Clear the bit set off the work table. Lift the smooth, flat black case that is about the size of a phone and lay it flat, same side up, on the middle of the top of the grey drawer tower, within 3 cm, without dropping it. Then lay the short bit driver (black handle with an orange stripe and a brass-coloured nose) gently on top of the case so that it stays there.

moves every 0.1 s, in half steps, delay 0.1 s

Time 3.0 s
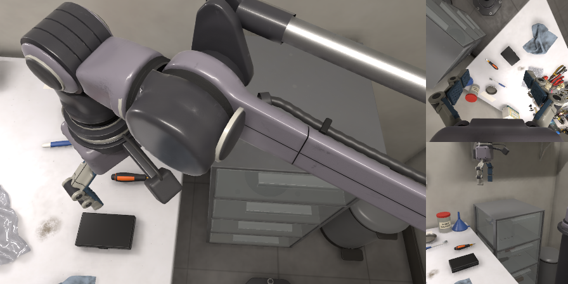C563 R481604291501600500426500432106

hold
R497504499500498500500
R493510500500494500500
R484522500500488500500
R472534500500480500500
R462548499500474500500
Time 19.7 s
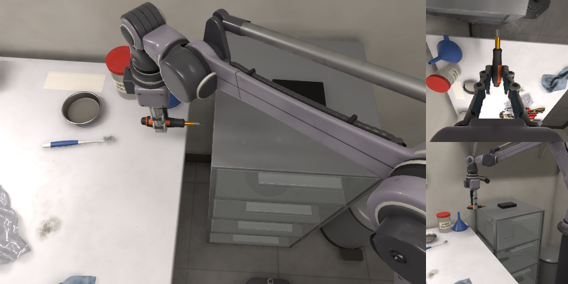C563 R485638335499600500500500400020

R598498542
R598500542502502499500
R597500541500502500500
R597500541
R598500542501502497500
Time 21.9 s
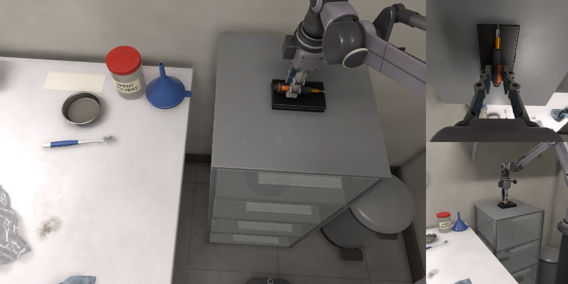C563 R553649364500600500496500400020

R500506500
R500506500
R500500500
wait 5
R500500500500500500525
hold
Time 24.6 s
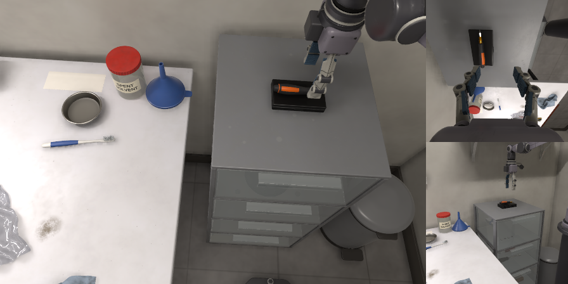C563 R555622351500600500496500400069

hold
hold
R500500500
hold
hold
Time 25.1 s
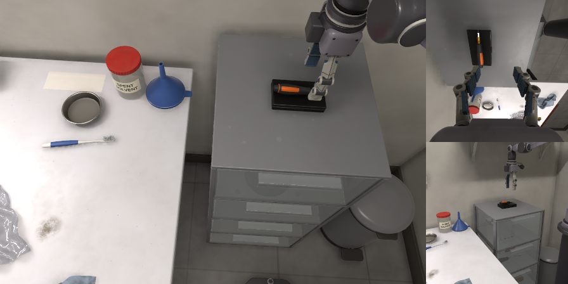C563 R556622350500600500496500400069

hold
hold
hold
hold
hold
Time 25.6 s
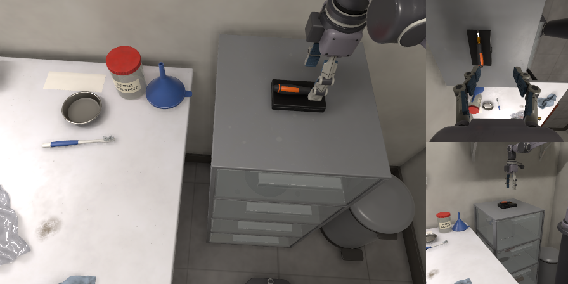C563 R556622350500600500496500400069

done
